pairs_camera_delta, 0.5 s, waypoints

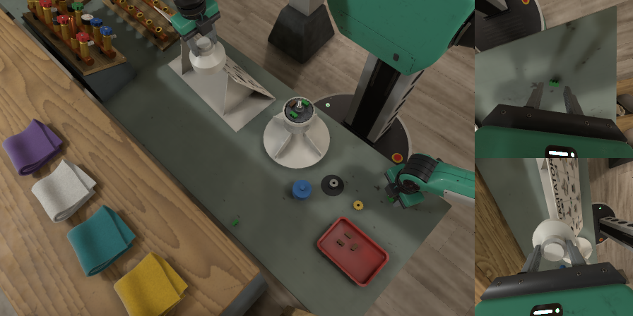R -89 -302 916, 12 38 92, 77 -61 15, 51. L 466 113 1026, 11 38 92, 32 86 -39, 42. Camera 1076, -11 -39 -92

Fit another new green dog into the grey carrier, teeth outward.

R: position x=+0 y=+0 z=+0 rotation rx=+0.0 ry=-0.1 rz=+0.0 grip=-10 | L: position x=+3 y=+7 z=+18
